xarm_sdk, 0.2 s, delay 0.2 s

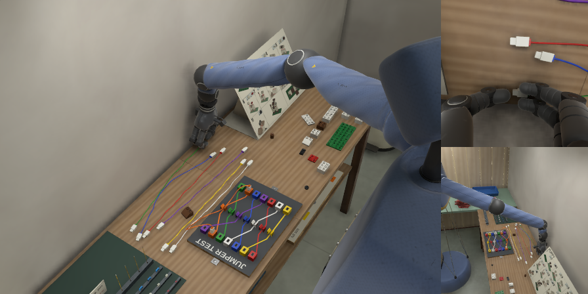R 1010 -416 9, 8 1 -100, -15 99 0, 14, tips 0 -19 158, 15 17 160, -15 17 160. Base. Camera -80 654 1445, 49 -52 -69, -73 -68 -1
arm.set_servo_cartesian([1009.6, -415.8, 9.0, 180.0, 4.9, -171.1])
arm.set_gripper_position(77)
arm.move_thumb(0.0, -18.8, 158.0)
arm.move_index(15.2, 17.5, 159.5)
arm.move_middle(-15.2, 17.4, 159.8)
base.move(0.0, 0.0, 0.0)

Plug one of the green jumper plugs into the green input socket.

arm.set_servo_cartesian([1009.4, -415.8, 2.1, 180.0, 5.0, -171.1])
arm.set_gripper_position(75)
arm.move_thumb(0.0, -18.7, 159.1)
arm.move_index(15.2, 17.0, 160.1)
arm.move_middle(-15.2, 17.4, 160.8)
